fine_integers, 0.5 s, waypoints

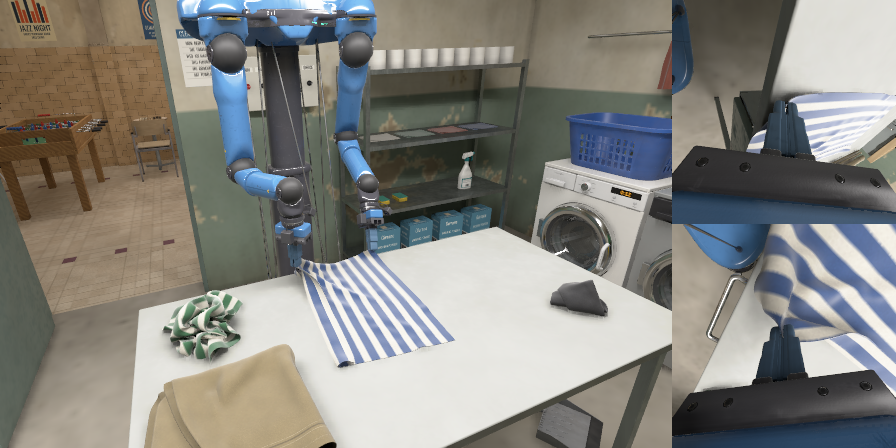R 388 -139 919, 0 0 -100, 72 70 0, 2. L 322 155 873, 50 -17 -85, 86 11 49, 2. Base. Camera 1393 -415 1476, -85 35 -39, 39 92 -3
38761,-13877,91943,12260,28913,62,241,32156,15488,87350,17856,19042,3080,172,0,0,0

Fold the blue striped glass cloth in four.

38362,-14829,93226,17132,26310,77,0,32155,15488,87353,17864,19035,3084,0,7,14,3
